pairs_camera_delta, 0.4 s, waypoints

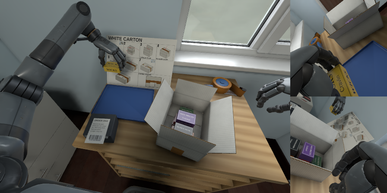R 400 31 399, -13 56 82, -73 -61 31, 14, tips 17 32 123, 25 61 125, 6 62 124, -14 62 121. L -162 -154 610, 3 68 73, -98 -13 16, 78, tips 16 2 124, 28 -93 125, 6 -93 125, -17 -93 121. Base. Camera 560, 0 -67 -74

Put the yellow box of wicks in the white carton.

R: position x=+0 y=+0 z=+0 grip=+1 thumb thumb_x=-1 thumb_y=-1 thumb_z=+1 index index_x=+0 index_y=+0 index_z=+0 middle middle_x=+0 middle_y=+0 middle_z=+1 ring ring_x=+0 ring_y=+0 ring_z=+0 | L: position x=+83 y=+7 z=-46 rotation rx=-0.4 ry=+0.3 rz=+0.1 grip=-15 thumb thumb_x=+1 thumb_y=-29 thumb_z=+0 index index_x=-1 index_y=+14 index_z=+0 middle middle_x=+0 middle_y=+8 middle_z=+0 ring ring_x=+0 ring_y=+5 ring_z=+0 | base forward=+0 left=+0 turn_left=+0.1
